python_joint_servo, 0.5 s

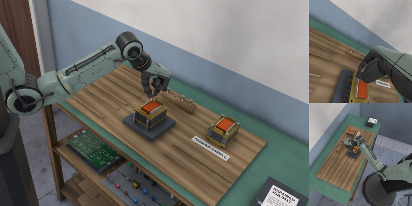R joints 76 9 108 7 -80 -10, 255 -511 123, 0 0 -100, 43 -90 0, 0, tips 20 45 148, 21 70 150, 8 54 76, -13 52 67. Torso joints 752. Base. Camera -632 -324 744, 79 -18 -59, -16 -98 9
arm.servo_j([1.321, 0.153, 1.889, 0.119, -1.402, -0.173])
arm.gripper.move(0.000)
arm.move_thumb(0.020, 0.045, 0.148)
arm.move_index(0.021, 0.070, 0.150)
arm.move_middle(0.008, 0.054, 0.076)
arm.move_ring(-0.013, 0.052, 0.067)
torso.move(0.752)
base.move(0.000, 0.000, 0.000)

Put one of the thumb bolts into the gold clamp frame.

arm.servo_j([1.322, 0.143, 1.864, 0.120, -1.367, -0.178])
arm.move_thumb(0.022, 0.063, 0.141)
arm.move_index(0.024, 0.051, 0.143)
arm.move_middle(0.008, 0.053, 0.076)
